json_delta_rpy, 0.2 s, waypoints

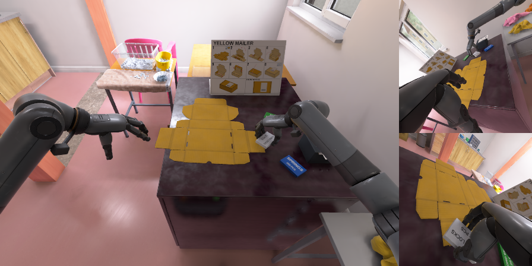R 640 -280 919, 0 0 -100, 69 73 0, 48, tips 17 9 123, 26 75 125, 6 74 124, -15 72 121. L 478 217 1064, 7 -12 -99, -56 81 -14, 96, tips 17 13 122, 29 -106 123, 6 -107 125, -18 -107 121. Base. Head 0 46. Camera 131 0 1477, 70 0 -72, 0 -100 0

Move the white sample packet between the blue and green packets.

{"right": {"position": {"x": 23.2, "y": -43.0, "z": -4.2}, "rotation": {"roll": 0.0, "pitch": 0.0, "yaw": -5.0}, "grip": 0.35, "thumb": {"thumb_x": 0.9, "thumb_y": 12.4, "thumb_z": -0.8}, "index": {"index_x": -1.0, "index_y": -7.7, "index_z": -1.1}, "middle": {"middle_x": 0.0, "middle_y": -3.7, "middle_z": -0.8}, "ring": {"ring_x": 0.0, "ring_y": -1.9, "ring_z": -0.6}}, "left": {"position": {"x": 0.0, "y": 0.1, "z": 0.0}}}
